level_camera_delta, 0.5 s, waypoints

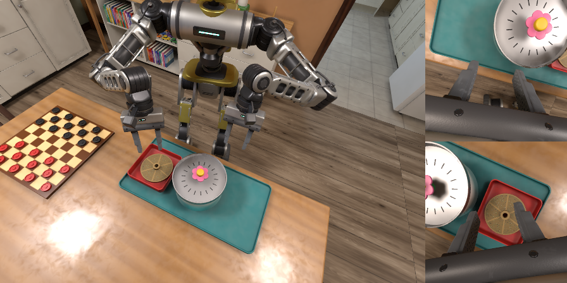R -156 519 339, 8 93 -36, -98 1 -21, 50. L 115 499 359, -12 94 -31, -93 0 36, 50. Base. Camera 724, 7 81 58, 100 -8 0

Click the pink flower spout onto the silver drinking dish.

R500500500 L505499503501500500500
